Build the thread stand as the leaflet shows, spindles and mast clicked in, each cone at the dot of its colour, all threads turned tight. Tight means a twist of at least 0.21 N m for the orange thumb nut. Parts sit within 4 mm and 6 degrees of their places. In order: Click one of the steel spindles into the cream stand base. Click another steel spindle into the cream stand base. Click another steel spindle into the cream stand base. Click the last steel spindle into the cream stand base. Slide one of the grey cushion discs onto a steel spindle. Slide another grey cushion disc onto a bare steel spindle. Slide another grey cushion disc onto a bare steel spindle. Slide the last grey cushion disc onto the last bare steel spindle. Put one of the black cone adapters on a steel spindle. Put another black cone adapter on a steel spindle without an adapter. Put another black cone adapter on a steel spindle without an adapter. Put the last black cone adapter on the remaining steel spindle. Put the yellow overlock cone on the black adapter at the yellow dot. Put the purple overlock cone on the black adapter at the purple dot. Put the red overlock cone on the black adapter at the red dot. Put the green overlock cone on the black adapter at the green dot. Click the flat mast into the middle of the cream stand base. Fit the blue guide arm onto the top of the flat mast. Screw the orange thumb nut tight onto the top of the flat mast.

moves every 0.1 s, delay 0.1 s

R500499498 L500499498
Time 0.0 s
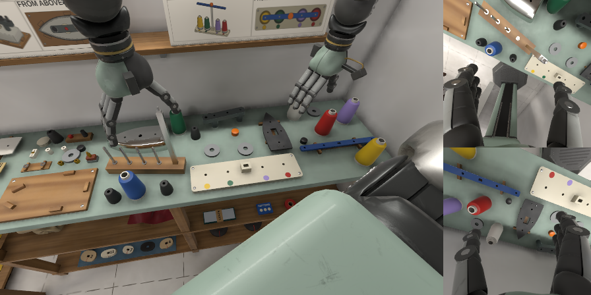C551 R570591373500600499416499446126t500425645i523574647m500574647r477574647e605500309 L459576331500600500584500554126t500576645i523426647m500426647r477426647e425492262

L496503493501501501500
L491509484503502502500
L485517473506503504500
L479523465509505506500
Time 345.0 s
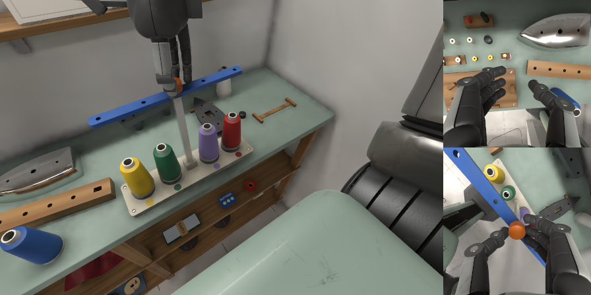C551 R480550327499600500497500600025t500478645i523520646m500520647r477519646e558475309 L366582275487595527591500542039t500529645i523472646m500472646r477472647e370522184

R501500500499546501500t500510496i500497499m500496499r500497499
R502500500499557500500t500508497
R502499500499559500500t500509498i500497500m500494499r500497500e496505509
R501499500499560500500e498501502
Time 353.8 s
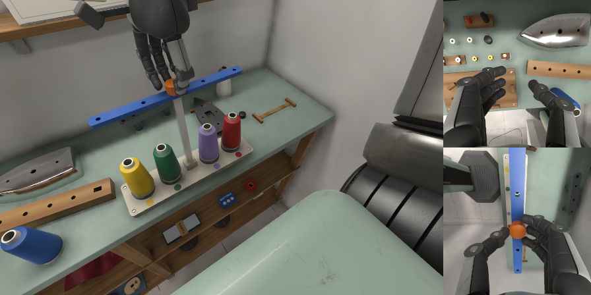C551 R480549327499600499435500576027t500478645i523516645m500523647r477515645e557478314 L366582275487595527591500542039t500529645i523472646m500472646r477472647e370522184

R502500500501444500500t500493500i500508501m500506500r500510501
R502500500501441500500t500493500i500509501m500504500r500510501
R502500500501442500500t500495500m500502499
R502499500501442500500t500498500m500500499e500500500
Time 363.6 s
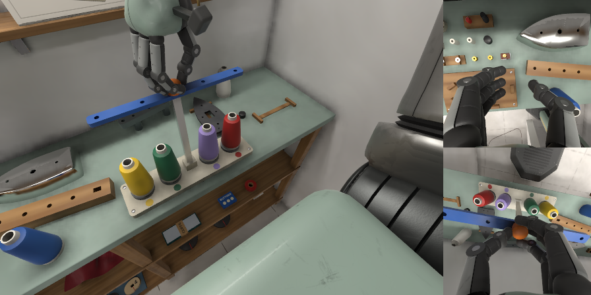C551 R481550327499600499433499426022t500484643i523505642m500524647r477504642e557477312 L366582275487595527591500542039t500529645i523472646m500472646r477472647e370522184

R500499499500506500500
R500499499500505500500
R500499499500505500500
R501499499500499500500
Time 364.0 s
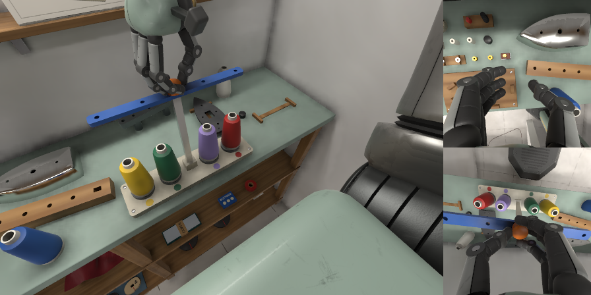C551 R481550327500600499428499431022t500484643i523505642m500524647r477504642e557477312 L366582275487595527591500542039t500529645i523472646m500472646r477472647e370522184

hold
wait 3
Rt500512496i500499500m500485496
Rt500503499i500499500m500496499
R501498499t500499500i500501500m500501500
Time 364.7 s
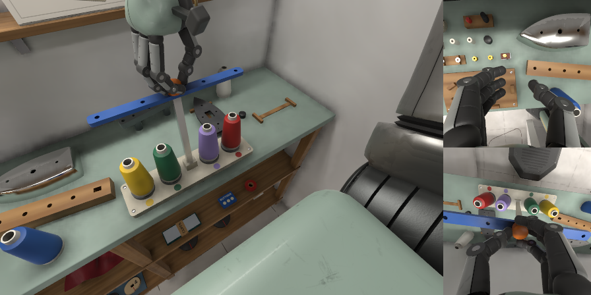C551 R481549327499600499430499429022t500484643i523505642m500524647r477504642e558477312 L366582275487595527591500542039t500529645i523472646m500472646r477472647e370522184

Rr500501500
Rt500500499i500502500m500501500r500502500
R501498499t500502499i500501500m500499500r500501500
R501489499t500499499i500503500m500501499r500503500
R501480500t500495500i500508502m500505500r500508502
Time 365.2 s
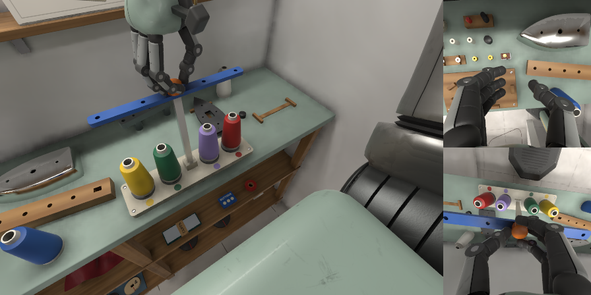C551 R481549327500600499429499429027t500482644i523506642m500526647r477505642e557477312 L366582275487595527591500542039t500529645i523472646m500472646r477472647e370522184

R500476504500500502500t500489501i500517503m500509499r500518503
R500478510499500506500t500486501i500520503m500510499r500520503
R501486519498501511500t500485501i500520502m500510499r500521502
R505493526498500515500t500486501i500517501m500510500r500518502
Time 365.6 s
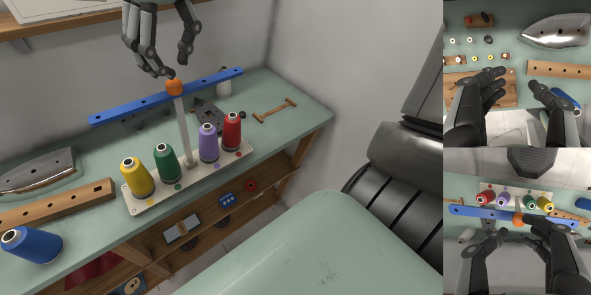C551 R480540329496600498429496429042t500474644i523520645m500533646r477520645e558475309 L367582275488595527591500542039t500529645i523472646m500472646r477472647e371522184

R514497526497500515500t500491501m500506500
R522497520498500513500m500502500e540519511
R529494515500500505500
R534491514501500495500m500498501
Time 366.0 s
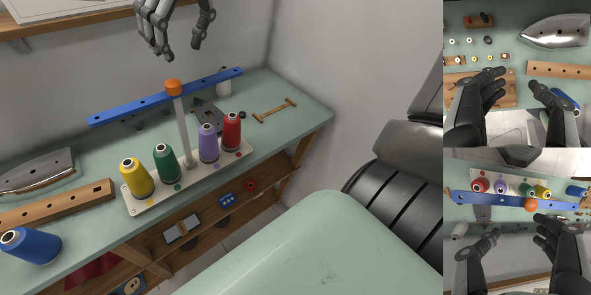C551 R484538339475597494432478430062t500462645i523536646m500541646r477537647e574483315 L366582275487596527591500541039t500529645i523472646m500472646r477472647e370522183

R530493515502500487500t500499500
R523495518503500484500i500501501m500497500e462473474
R520496519503500485500e459476475
R519496518503500488500e465484481
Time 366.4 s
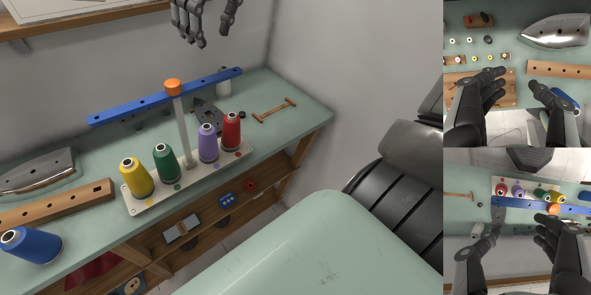C551 R497535347488599496430489429061t500461645i523537646m500540647r477537647e569477308 L366582275487595527591500542039t500529645i523472646m500472646r477472647e370522184

R515498513
R508499506502501498500
R504500502
hold
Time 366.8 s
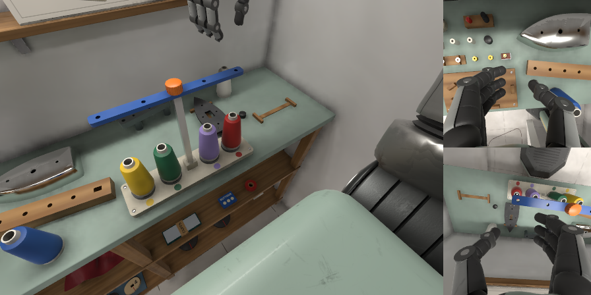C551 R503535353498600499429499430060t500461645i523538647m500538646r477537647e561472303 L367582275487595527591500542039t500529645i523472646m500472646r477472647e370522184

R501500499
hold
hold
hold
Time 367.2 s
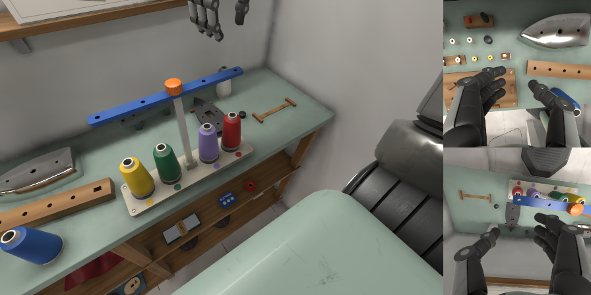C551 R503535353499600500429499430060t500461645i523538647m500538646r477537647e561472303 L366582275487595527591500542039t500529645i523472646m500472646r477472647e370522184

hold
hold
hold
hold
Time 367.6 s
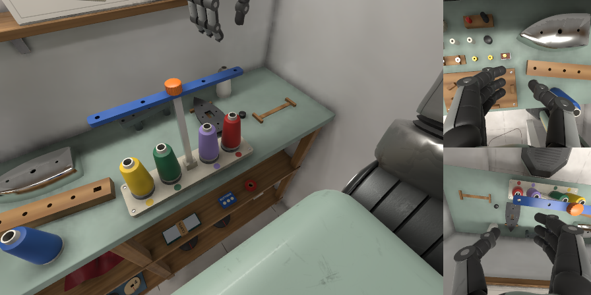C551 R503535353499600500429499430060t500461645i523538647m500538646r477537647e561472303 L366582275487595527591500542039t500529645i523472646m500472646r477472647e370522184

hold
hold
hold
hold
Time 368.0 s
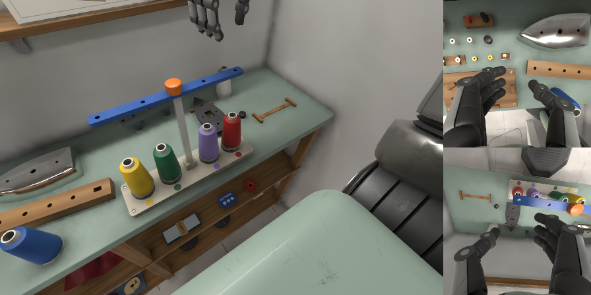C551 R503535353499600500429499430060t500461645i523538647m500538646r477537647e561472303 L366582275487595527591500542039t500529645i523472646m500472646r477472647e370522184

done
